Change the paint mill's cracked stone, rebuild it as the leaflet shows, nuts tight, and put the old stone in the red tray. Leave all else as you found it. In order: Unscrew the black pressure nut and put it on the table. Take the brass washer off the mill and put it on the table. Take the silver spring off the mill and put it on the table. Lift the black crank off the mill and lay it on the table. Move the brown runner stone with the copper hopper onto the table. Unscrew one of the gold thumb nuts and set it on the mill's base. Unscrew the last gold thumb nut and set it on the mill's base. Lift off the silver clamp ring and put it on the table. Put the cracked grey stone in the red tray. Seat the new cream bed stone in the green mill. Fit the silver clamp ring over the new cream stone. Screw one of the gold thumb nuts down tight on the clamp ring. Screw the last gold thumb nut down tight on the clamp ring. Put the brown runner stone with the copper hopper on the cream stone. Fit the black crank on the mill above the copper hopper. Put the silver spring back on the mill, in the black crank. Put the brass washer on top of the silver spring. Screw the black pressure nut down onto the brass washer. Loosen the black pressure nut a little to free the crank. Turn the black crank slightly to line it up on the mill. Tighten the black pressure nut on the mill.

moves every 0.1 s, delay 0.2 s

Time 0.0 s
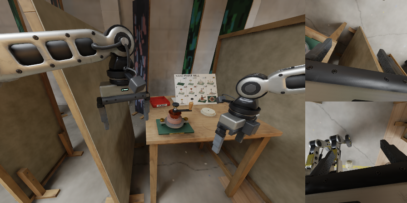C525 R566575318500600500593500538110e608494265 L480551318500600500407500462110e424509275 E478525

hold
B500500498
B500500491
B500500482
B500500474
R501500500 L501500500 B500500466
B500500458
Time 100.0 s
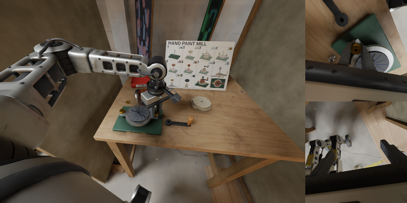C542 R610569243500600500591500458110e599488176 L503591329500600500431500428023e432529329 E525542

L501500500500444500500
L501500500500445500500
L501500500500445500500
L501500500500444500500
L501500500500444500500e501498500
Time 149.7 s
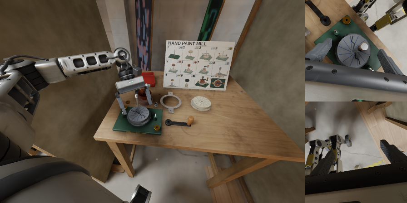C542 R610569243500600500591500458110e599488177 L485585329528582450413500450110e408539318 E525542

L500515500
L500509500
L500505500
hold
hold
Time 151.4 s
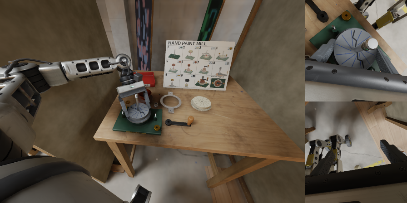C542 R610569243500600500591500458110e599488177 L484584329528582450413500450095e408539318 E525542

L500456500e501485502
L500456500e504483502
L501460501
L501466503500498500500
L501476513500490500500
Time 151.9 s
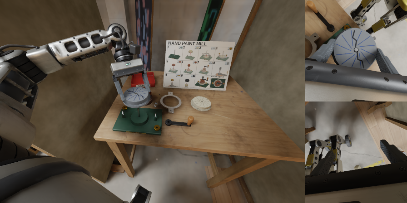C542 R610569243500600500591500458110e599488177 L485561329528582450413499450095e409531319 E525542

L502487525500482499500
L503499540500472499500
L503508552500463500500
L502514559500458500500
L502518563500456500500
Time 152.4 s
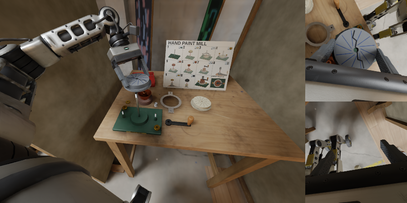C542 R610569243500600500591500458110e599488177 L486556346546582466441500419095e409530319 E525542

L501520564500455500500e500501500
L500521564501456500500
L499521564501456500500
L498523562500456500500
L497524562501457500500
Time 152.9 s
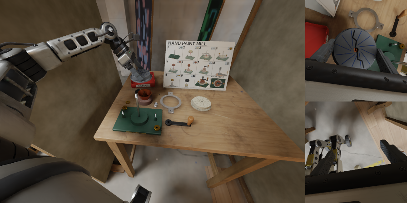C542 R610569243500600500591500458110e599488177 L486568380556582510519499402095e410532320 E525542

L497524561501457500500
L496525559501458500500
L496525556501460500500
L496522547501465500500
L497518537501472500500
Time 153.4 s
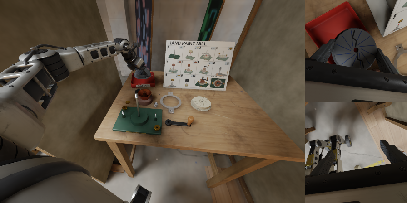C542 R610569243500600500591500458110e599488177 L484582413532583547584499445095e426535327 E525542

L498513525501481501500
L499508514501489501500
hold
L500500501501499500500
hold
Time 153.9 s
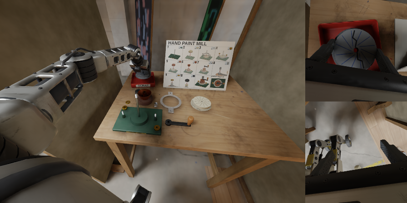C543 R610569243500600500591500458110e599488176 L483589425515582555597500474095e442537331 E525542

hold
L500503499
L500509499
L499517500
L500520500
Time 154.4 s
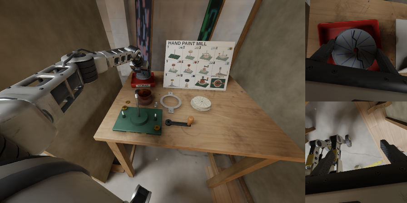C542 R610569243500600500591500458110e599488177 L483592425515582555597500474095e442538331 E525542

L501517499
L501511499
L500506500
L500503500
L500500500
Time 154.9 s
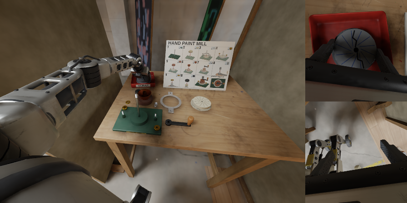C542 R610569243500600500591500458110e599488177 L483600425515582555597500474095e444543331 E525542

hold
hold
L499500500500500500511
hold
hold
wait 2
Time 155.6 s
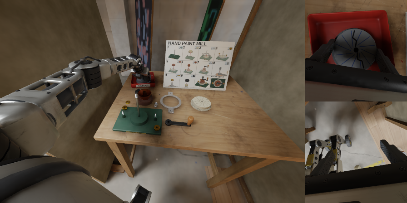C542 R610569243500600500591500458110e599488177 L483601425515582555597500474095e444543331 E525542

hold
L500497499
L500491500
L501483500
L503476498
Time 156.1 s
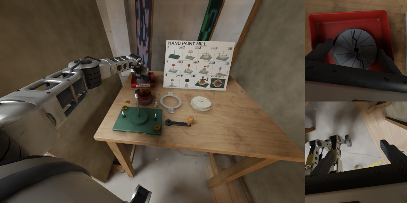C542 R610569243500600500591500458110e599488177 L483599425515582555597500474106e444542331 E525542

L510474492500503500500
L523478484500508500500e490483499
Re501503499 L536484475500512500500e492486499
L546489467500516500500
L551493462499518500504
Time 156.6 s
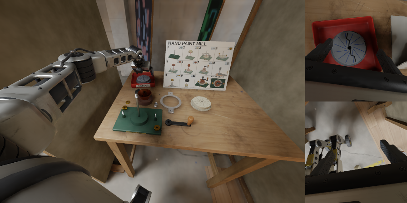C542 R610570243500600500591500458110e600488177 L490588420519582554594500466106e440535331 E525542

L554494461500518500500
L555497461500518500500
L554499461500518500500
L554500461499518500500
L553501461499518500500
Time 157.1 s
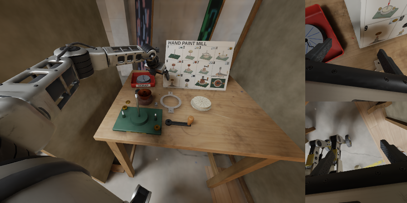C542 R610569243500600500591500458110e599488176 L518584400536582545578500438110e443533331 E525542

L553502460500519500500
L553502459500519500500
L553502460500518500500e530500498
L552502461500518499500
L549502464500517499500
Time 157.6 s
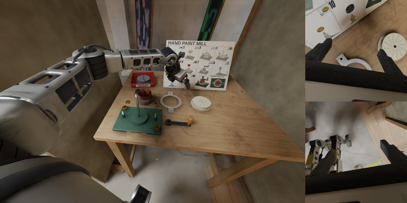C542 R610569243500600500591500458110e600488176 L548585378549582530552500415110e458534331 E525542

L542503468500514500500
L531502475500511500500
L520502484500507500500
L511501492500503500500
hold
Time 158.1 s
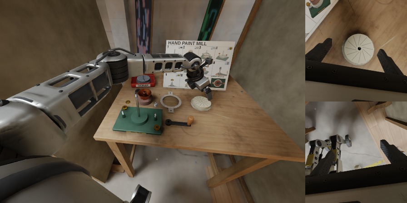C542 R610569243500600500591500458110e599488176 L570586361555582516528500404110e472537328 E525542

hold
hold
hold
L500506500499501499500
L500514500
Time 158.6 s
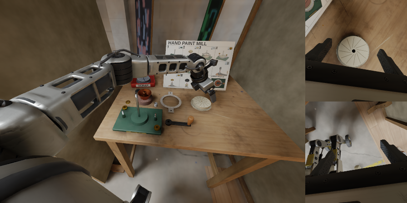C542 R610569243500600500591500458110e599488176 L572586359555582515526500404110e473537328 E525542

L499524500
L499529500
L500525500
L500518500
L500511500
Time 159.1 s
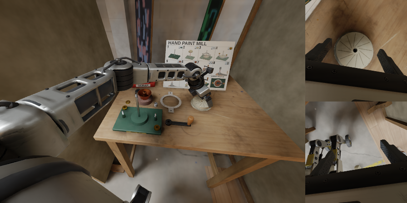C542 R610569243500600500591500458110e599488176 L571598359556582514525499403110e474543327 E525542

L499506500
L499503500
hold
L500500500
L500500500500500500473
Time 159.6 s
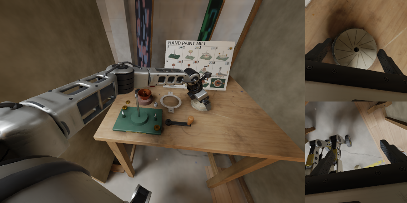C542 R610569243500600500591500458110e599488176 L571601359556582514526499403110e474545327 E525542

hold
hold
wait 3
L500494500
L499486499501501500500
L492474497501504500500
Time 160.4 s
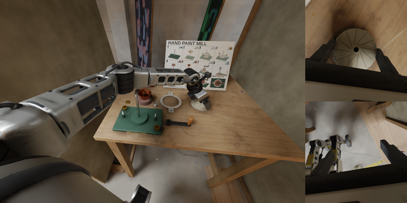C542 R610569243500600500591500458110e599488176 L571601359556582514525499403095e474545327 E525542

L481467493500509500500
L468462489500514499500
L458460485500519499500
L451462482500522500500
L449465481499523500500
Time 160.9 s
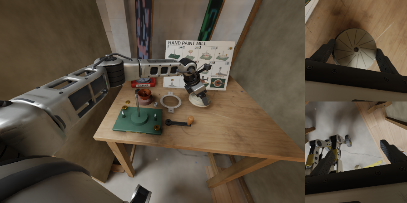C543 R610569243500600500591500458110e599488176 L561587356557582506510500400095e458538331 E525542

L447467481499524500500
L446468481500524499500
L445470480500524499500
L444472479500525500500
L443473479499525500500
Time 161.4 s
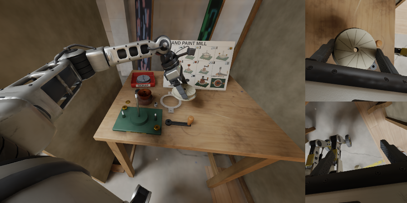C542 R610569243500600500591500458110e599488176 L532569346554582481467500406095e434534330 E525542

L442475480499525500500e469492489
L441477480500526500500e472492489
L442480480500526500500e474496488
L448488483499523500500e475499487
L457495486499519500500
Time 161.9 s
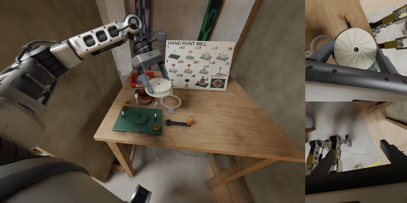C542 R610570243500600500591500458110e600488176 L501557335539582459428500431095e417532324 E525542

L472502491499512500500
L485506495499506500500
L494505498500503500500
L498501499
hold
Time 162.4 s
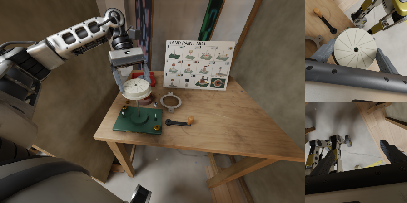C542 R610569243500600500591500458110e599488176 L485557330528582450413500450095e411532320 E525542

L500498500499500500500
hold
hold
L501500499
L501500499500499499500
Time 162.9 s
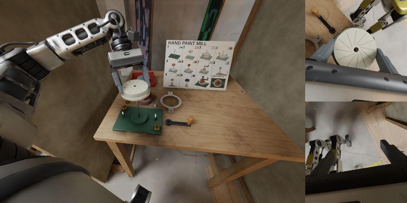C542 R610569243500600500591500458110e599488176 L484557330528582450413499451095e411532320 E525542

L500501500
L500503500
L500505500
L500505500
L500505500
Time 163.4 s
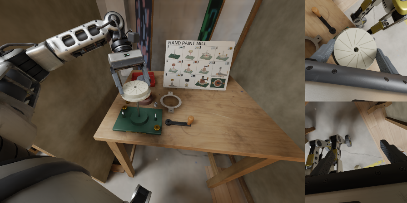C542 R610569243500600500591500458110e599488176 L485558329529582450413500450095e410533320 E525542

L500504500
L500502500
hold
hold
hold
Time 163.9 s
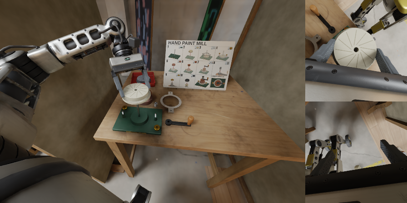C542 R610569243500600500591500458110e599488176 L485561329529582450413500450095e410534319 E525542

L500503500
L500510500
L500519500
L500527500500500500500
L500532500
L500533500
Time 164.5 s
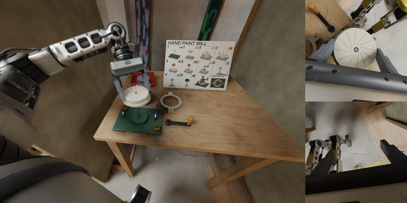C542 R610569243500600500591500458110e599488176 L485567329529582450413500450095e409537319 E525542

L500533500
L500532500e500508499
L500529500e501505500
L500525500
L500517500
